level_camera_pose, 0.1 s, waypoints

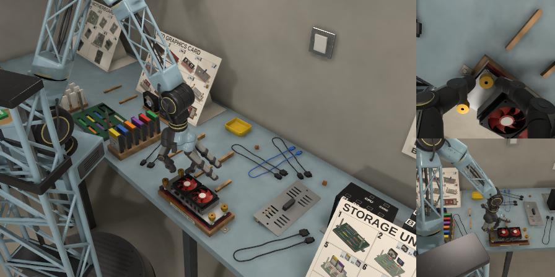R -90 907 1015, 0 100 0, 98 0 -20, 29, tips 0 -27 176, 30 124 158, 0 25 178, -30 124 158. Base. Camera 983, 0 61 79, 100 0 0
R477727504500600500598500480029t500500500i500500500m500500500r500500500 B500500500

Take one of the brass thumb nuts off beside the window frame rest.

R477728504500600501598500480016t500506500i500501499m500494500r500501499
